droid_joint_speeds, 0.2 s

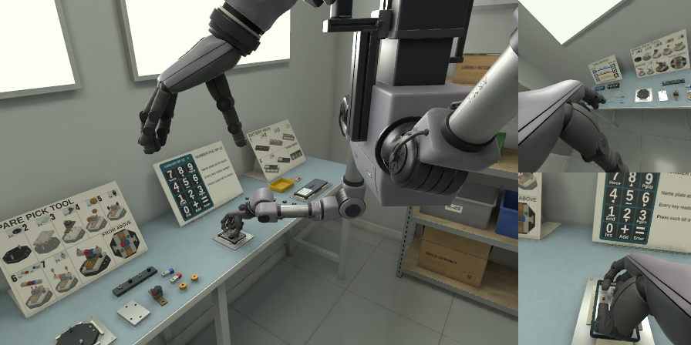R joints -6 7 95 -11 -47 68, 493 -338 29, 37 31 -88, 64 -77 0, 11, tips 15 28 108, 22 64 110, 5 44 74, -11 40 66, -27 38 59. L joints 12 142 108 -46 52 -166, 411 317 631, 0 0 -100, -100 0 0, 96, tips 15 12 123, 26 -105 124, 5 -106 125, -16 -106 122, -40 -102 103. Torso joints 609. Base. Camera 306 742 759, 5 -92 -39, -100 -4 -3

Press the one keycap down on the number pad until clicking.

[0.06, 0.00, -0.15, -0.04, 0.09, 0.05, 0.89, 0.000, 0.000, 0.000, 0.000, 0.000, 0.000, 0.000, 0.000, 0.000, 0.000, 0.000, 0.000, 0.000, 0.000, 0.000, 0.00, 0.00, 0.00, 0.00, 0.00, 0.00, 0.00, 0.000, 0.000, 0.000, 0.000, 0.000, 0.000, 0.000, 0.000, 0.000, 0.000, 0.000, 0.000, 0.000, 0.000, 0.000, 0.000, 0.000, 0.000, 0.00]
